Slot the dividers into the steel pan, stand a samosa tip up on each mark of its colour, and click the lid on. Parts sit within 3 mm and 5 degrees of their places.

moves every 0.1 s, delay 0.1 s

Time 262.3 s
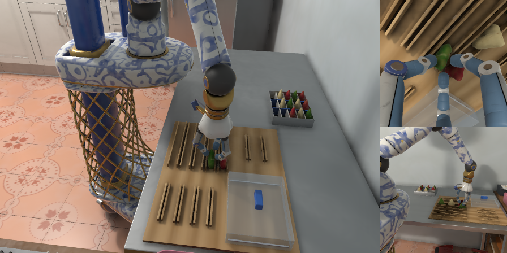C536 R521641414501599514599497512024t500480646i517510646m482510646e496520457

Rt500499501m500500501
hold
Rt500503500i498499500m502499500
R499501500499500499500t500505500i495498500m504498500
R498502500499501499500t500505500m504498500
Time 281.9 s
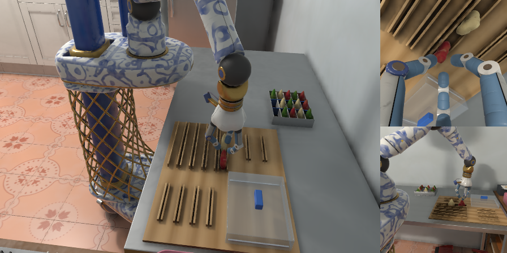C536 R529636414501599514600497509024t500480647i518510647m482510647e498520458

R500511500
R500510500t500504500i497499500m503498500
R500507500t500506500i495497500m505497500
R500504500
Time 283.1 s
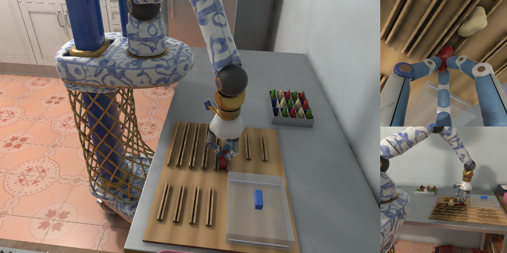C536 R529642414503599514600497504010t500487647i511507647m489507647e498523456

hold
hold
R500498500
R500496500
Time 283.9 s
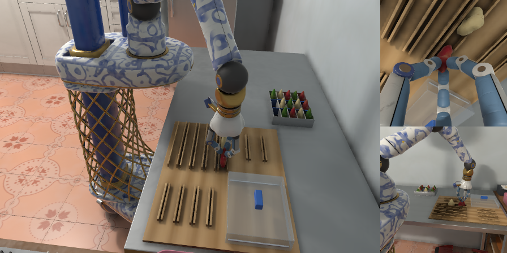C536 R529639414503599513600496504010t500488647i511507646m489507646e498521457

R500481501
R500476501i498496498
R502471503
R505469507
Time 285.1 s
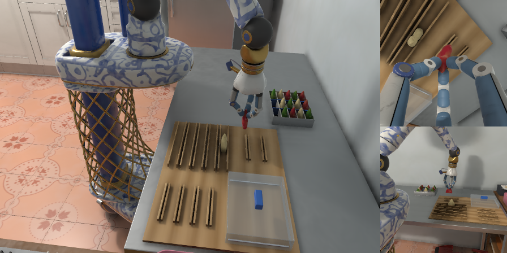C536 R548622439504599512600495507010t500488647i511506646m489506646e502506475

R530500542500498499500
R530500542501498499500
R531500542501498499500
R531500542500498499500
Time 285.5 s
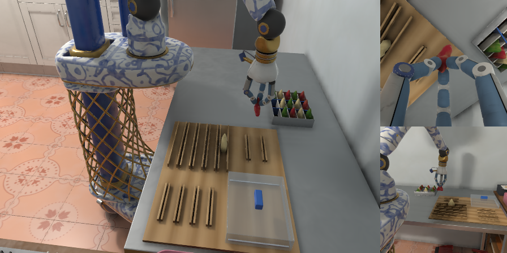C536 R560622457505599512599494510010t500488647i511506646m489506646e508504483

R530500542500498499500
R530499542500498499500
R530499541500498498500
R529500540
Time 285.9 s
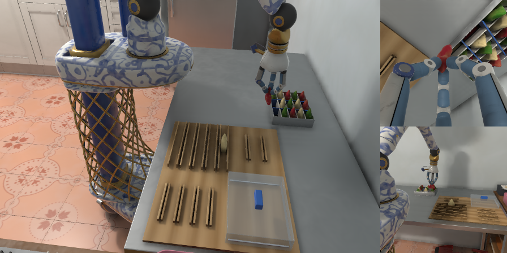C536 R573622475505599512599493513010t500488647i511506646m489506646e515505491

R525504534500499499500
R519509527500499499500
R511511516500499499500
R504510506
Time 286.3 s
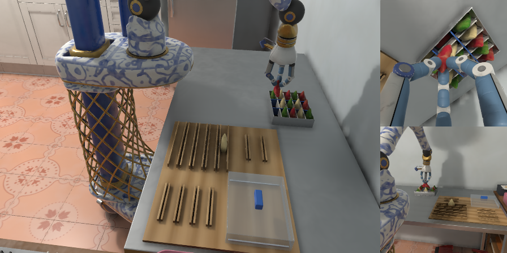C536 R584624489506599512599492515010t500488647i511506646m489506646e521508497

R501507500
hold
hold
hold
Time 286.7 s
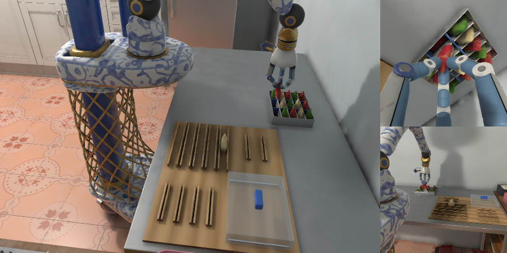C536 R585627491507599512598491515010t500488647i511506646m489506646e523510497

R499507501499502501500
R499516501498503502500
R499525501498503502500
R500530500
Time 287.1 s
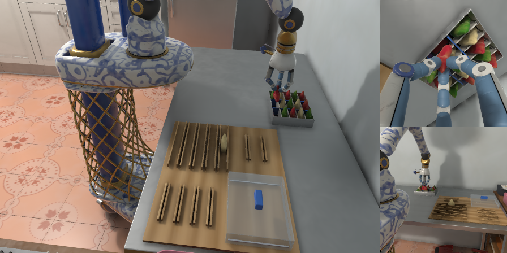C536 R585632491505599510599494513010t500488647i511506646m489506646e525511498

R500527500
R500520500
R499512500
R500507500i498497499m502497499
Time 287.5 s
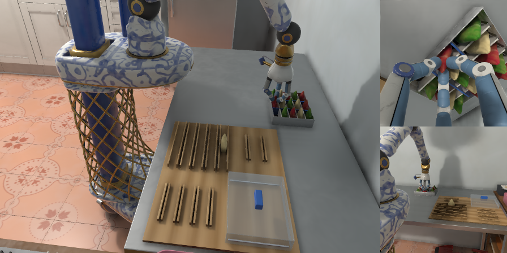C536 R585642491505599510599494512010t500488647i511506646m489506646e529518497

Rt500501500i499499500m501499500
Rt500499500i501500500m499500500
R499500500t500498500i501501500m499501500
Rt500498500i502501500m498501500
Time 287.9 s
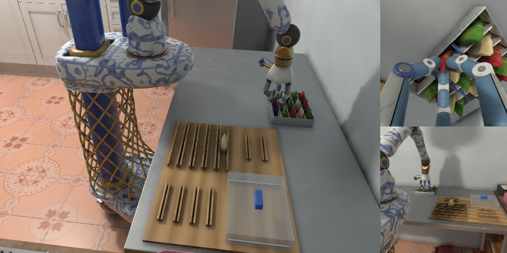C536 R585643491505599510599494512011t500486647i512507647m488507647e530519497

Rt500497500i503501500m497502500
hold
Rm499501500
hold
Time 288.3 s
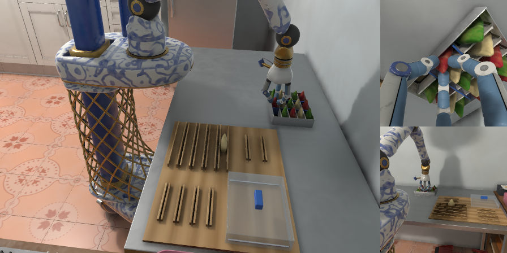C536 R585643491505599510599494512017t500484647i514508646m486508647e530519497

hold
R500491500i500501500
R499482499m499500500
R493472493
R486468485t500497500i502501500m498501500
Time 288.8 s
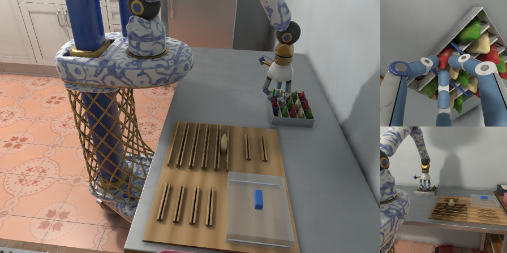C536 R585640491505599510599494512018t500483647i515508646m486509647e528516497

R475478472501500501500i503501500m497502500
R466492462t500497500
R462500457
R461500458501500501500
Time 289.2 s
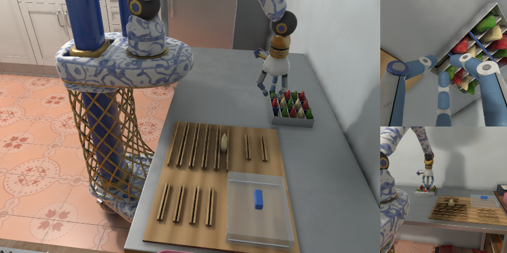C536 R575631480505599510599494512023t500481647i517509646m483510647e520509492

R461500458501500502500
R462500457
R462500457501500501500
R461500458501500501500
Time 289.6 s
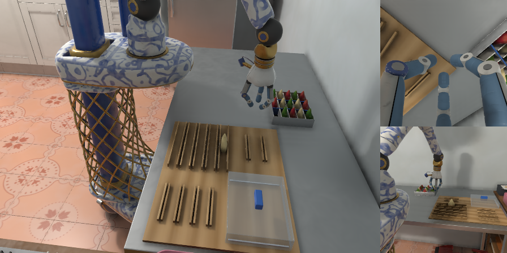C536 R559631462504599512599495512024t500480647i518510647m482510647e511507483

R461500458
R462500458500500502500
R462500459501500502500
R465501462
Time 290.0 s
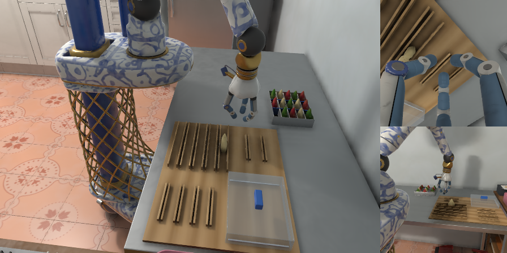C536 R542631445502599513599496512024t500480647i518510647m482510647e502507473

R476506473
R487511486
R496508495
R499503499
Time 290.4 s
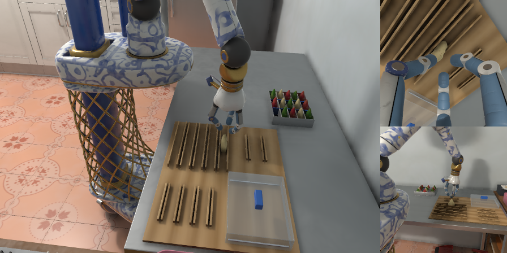C536 R532633433502599514599497512024t500480647i518510647m482510647e497510467

hold
R500500500
R500501500
R500504500500499500500
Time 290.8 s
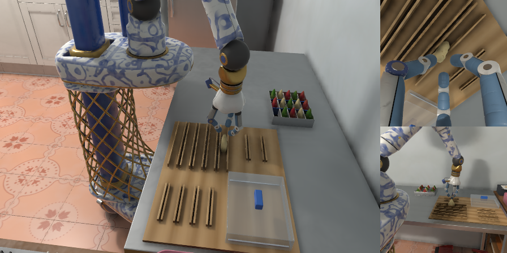C536 R531634433502599514599497512024t500480647i518510647m482510647e497510466

R500509500500498500500
R500512499
R500512499
R500511499
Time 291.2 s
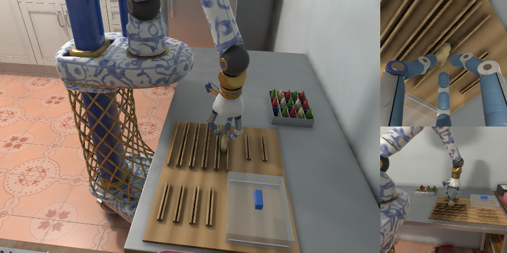C536 R531638433501599514599497514024t500480647i518510647m482510647e498512465

R500509499t500504500i498499500m502498500
R500507500t500506500i496498500m504497500
R500504500i496498500
R500502500t500506500i495498500m505498500
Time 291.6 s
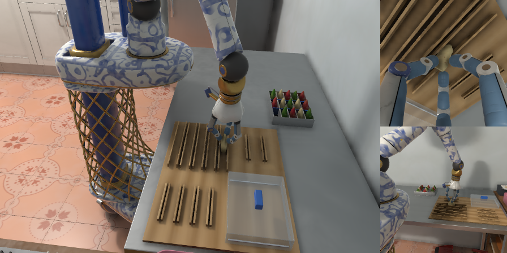C536 R531642433501599514599497513018t500484647i516509647m484509647e499515463

Rt500506500i495498500m505498500
Rt500504500i498499500m505498500
Rt500502499i498498499m502498499
Rt500505497i494496496m505496496
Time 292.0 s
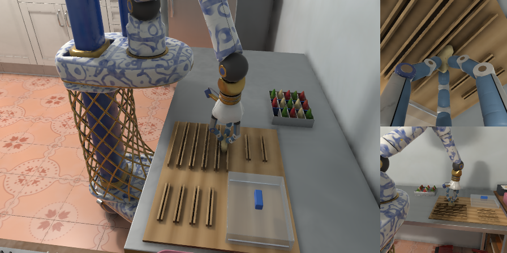C536 R531642433501599514599497513012t500488648i513508647m488508648e499515463

Rt500504497i495496497m504497497
hold
Ri496497498
hold
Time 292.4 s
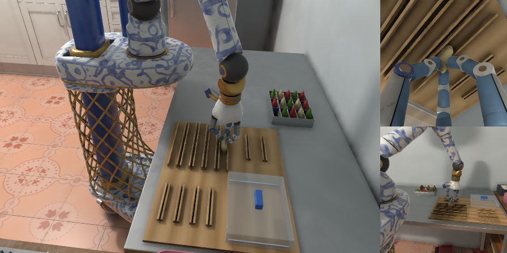C536 R531642433501599514599497513011t500488647i512507647m488507646e499515463

hold
R500498500
R500496500
R500493500
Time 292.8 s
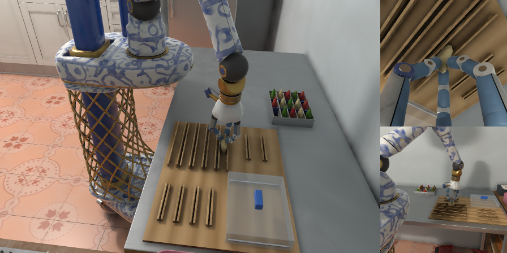C536 R531642433501599514599497513011t500488647i512507647m488507646e499515463

R500491500
R500488500
R500485500
R500479501
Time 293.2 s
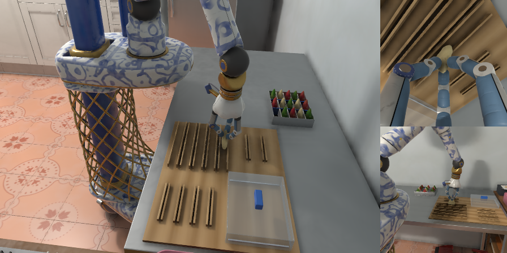C536 R531637433501599514599497513011t500488647i512507647m488507646e498513464

R500474502
R504469504500499500500
R511469509
R523479519500500499500
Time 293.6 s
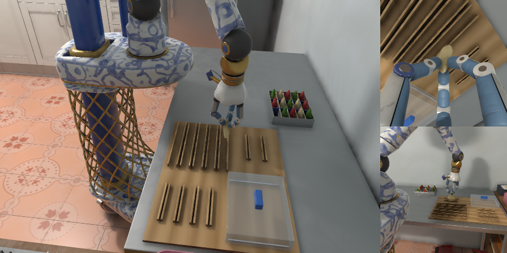C536 R532626434501599513599497514011t500488647i512507647m488507646e496507469

R534491529500500499500
R540498534500500499500
R542499535500500498500
R542500535500499498500
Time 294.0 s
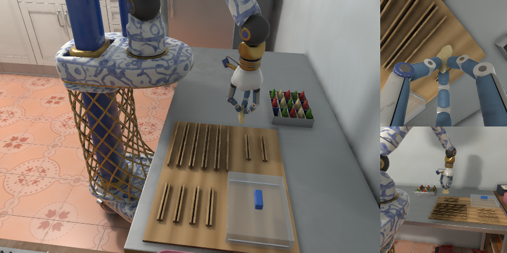C536 R547622446503599513599496514011t500488647i512507647m488507646e500504476

R541500534
R541500535499500498500
R541500535
R541500535500500498500i497496498
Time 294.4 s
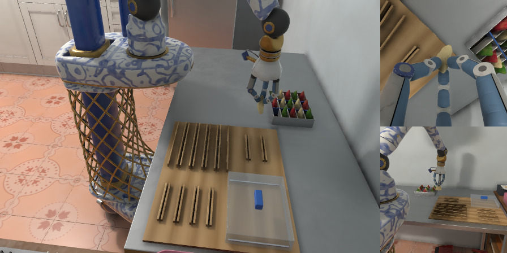C536 R564622460505599512599494515011t500488647i512507647m488507646e508505482

R540500533500499498500
R535504529
R527507524
R516511514500500499500
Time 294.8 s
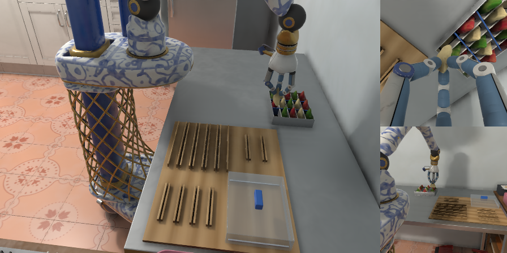C536 R580623473506599512598492516011t500488647i513507647m488507646e517509488

R507510505
R501507501
hold
hold
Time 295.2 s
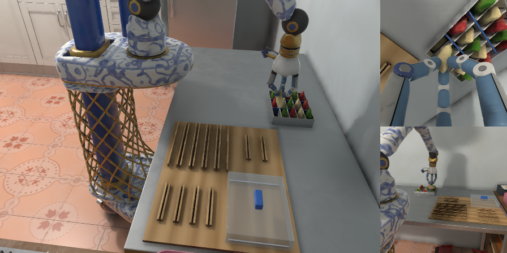C536 R583627476507599512598492516011t500488647i513507646m488507646e521512489

hold
R500507499500502500500
R499516499501504500500i496497498m502497499
R499526500
R500531499500502500500
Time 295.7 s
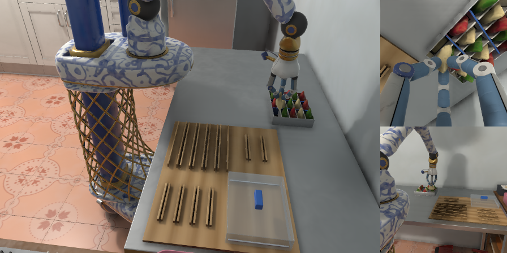C536 R583630475507599512599492513011t500488647i513507646m488507646e522513488

R500528500500501500500
R500521500
R499512500
R500506500t500503499i497498499m502498499
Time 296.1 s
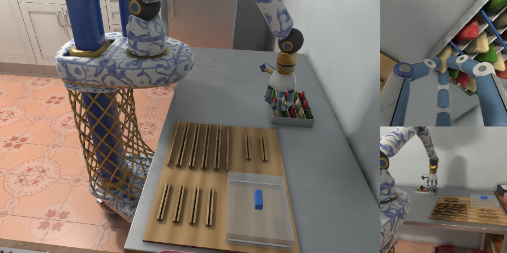C536 R583642475507599512599492511011t500488647i512507646m488506647e526520486

R500502500t500501500i499499500m501499500
Rt500499500i501500500m499500500
Rt500499500i501501500m499501500
Rt500498500i502501500m498501500
Rt500497500i503501500m497502500
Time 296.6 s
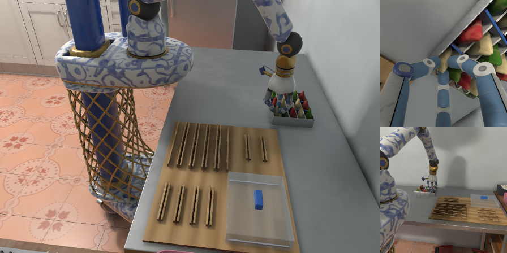C536 R583643475507599512599491511013t500486647i513508647m487507647e526521486

hold
Ri501501500m499501500
hold
Ri499500500
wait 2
R500492500
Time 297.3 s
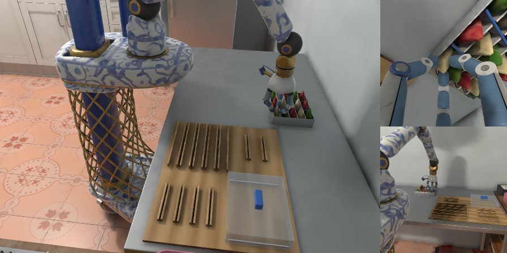C536 R583643475507599512599491511018t500483647i515509647m485509647e526521486

R500483500
R499470500e490482509
R499459500
R499454497
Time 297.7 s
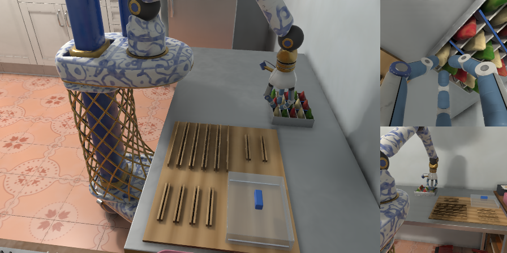C536 R583636475507599512599491511018t500483647i515509647m485509647e524517487

R497456491500501500500
R491471474499503501500
R486487459499504502500
R484498450498504502500
